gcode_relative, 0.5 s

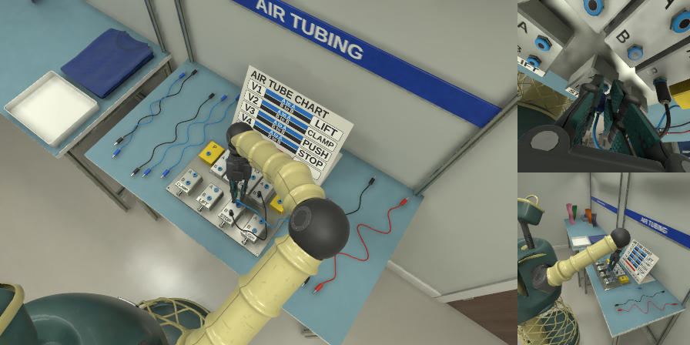R 638 -143 91, -48 -13 -87, 26 -96 0, 13. Base. Camera 255 -377 1191, 40 17 -90, 38 -93 0

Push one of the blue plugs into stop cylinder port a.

G91 G1 X0.2 Y1.0 Z-9.4 A0.0 B0.0 C0.0 S0.0
